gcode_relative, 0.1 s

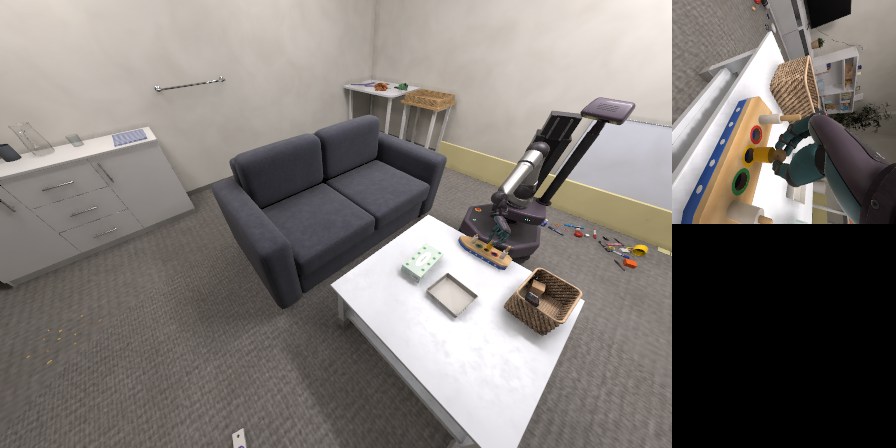R 640 -91 558, 51 -23 -83, 47 88 4, 13, tips 15 32 124, 24 62 126, 6 60 125, -10 43 56, -22 42 51. Base. Camera 1805 -281 1475, -59 -44 -67, -58 82 -3

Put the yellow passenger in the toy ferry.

G91 G1 X0.0 Y0.0 Z0.0 A0.0 B0.0 C0.0 S0.6
